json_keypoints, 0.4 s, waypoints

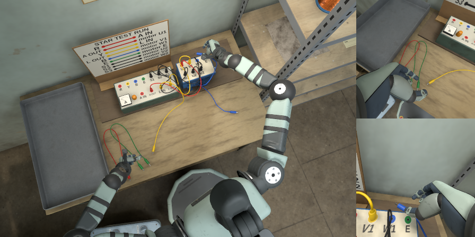R 667 -400 1024, 37 31 -88, 73 -68 6, 14, tips 13 21 104, 13 58 106, 5 37 62, -8 34 55. L 428 150 1012, -7 -75 -66, -56 -52 65, 18, tips 13 -18 104, 12 -61 106, 5 -36 62, -8 -34 55. Base. Camera 210 71 2268, 20 -13 -97, -58 -82 0
{"right": {"points": [622.5, -438.2, 1129.1, 654.3, -389.1, 1023.0, 678.9, -411.8, 1025.2], "thumb": [12.7, 20.9, 104.5], "index": [12.7, 57.7, 105.5], "middle": [5.4, 36.5, 62.0], "ring": [-8.2, 33.6, 55.3]}, "left": {"points": [435.5, 240.4, 1090.9, 417.1, 140.5, 1024.4, 438.2, 159.8, 1000.1], "thumb": [12.7, -18.2, 104.0], "index": [12.5, -60.6, 105.6], "middle": [5.5, -36.2, 62.4], "ring": [-8.2, -33.8, 55.3]}, "base": [0.0, 0.0, 0.000]}

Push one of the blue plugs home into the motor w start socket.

{"right": {"points": [622.2, -441.5, 1116.9, 655.9, -388.6, 1013.2, 678.4, -413.3, 1013.3], "thumb": [12.1, 20.9, 104.7], "index": [12.2, 58.0, 105.4], "middle": [5.3, 36.5, 62.0], "ring": [-8.2, 33.6, 55.4]}, "left": {"points": [435.4, 240.3, 1090.9, 416.7, 140.1, 1024.8, 438.3, 159.8, 999.9], "thumb": [12.8, -18.3, 104.0], "index": [12.4, -60.6, 105.8], "middle": [5.4, -36.2, 62.9], "ring": [-8.2, -33.8, 55.4]}, "base": [0.0, 0.1, 0.001]}
